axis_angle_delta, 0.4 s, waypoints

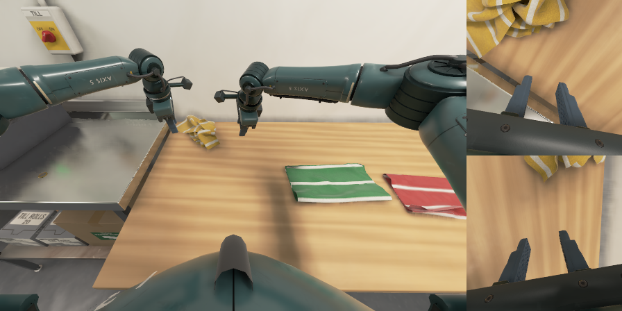R 607 -29 958, 40 11 -91, 90 11 41, 42. L 601 211 970, 24 -1 -97, -93 -29 -23, 35. Base. Head 0 43. Camera 112 0 1281, 73 0 -68, 0 -100 0

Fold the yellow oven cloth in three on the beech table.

right position: 1.1 3.3 -1.7; rotation: -0.44 -0.30 0.84 25.8
left position: -1.7 1.2 -0.5; rotation: 0.22 0.41 -0.88 7.2
base: 0.0 0.0 0.0
